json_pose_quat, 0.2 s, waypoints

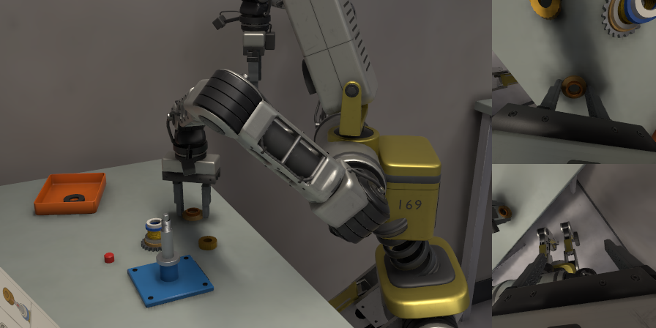R 250 -220 230, 0 0 -100, 0 -100 0, 110. L 366 28 18, 0 0 -100, 99 -12 0, 45. Base. Camera 159 1212 607, 7 -92 -38, -100 -8 -1
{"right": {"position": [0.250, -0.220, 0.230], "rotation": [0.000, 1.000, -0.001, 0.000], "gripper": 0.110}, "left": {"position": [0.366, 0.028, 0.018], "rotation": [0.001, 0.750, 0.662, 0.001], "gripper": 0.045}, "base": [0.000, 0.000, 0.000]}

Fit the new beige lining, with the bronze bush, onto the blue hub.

{"right": {"position": [0.250, -0.221, 0.230]}, "left": {"position": [0.366, 0.028, 0.038], "rotation": [0.006, 0.745, 0.667, 0.000], "gripper": 0.035}}
